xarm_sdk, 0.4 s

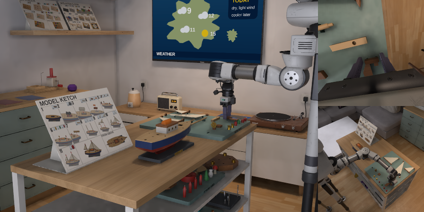R 695 -372 40, 0 -1 -100, 2 -100 1, 50. Base. Camera -153 1639 521, 54 -82 -19, -84 -55 0
arm.set_servo_cartesian([694.9, -371.8, 40.4, 179.6, 0.0, 1.0])
arm.set_gripper_position(387)
base.move(0.0, 0.0, 0.0)

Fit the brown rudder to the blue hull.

arm.set_servo_cartesian([694.6, -372.0, 39.9, 179.6, 0.0, 1.0])
arm.set_gripper_position(78)
base.move(0.2, -0.2, 0.0)
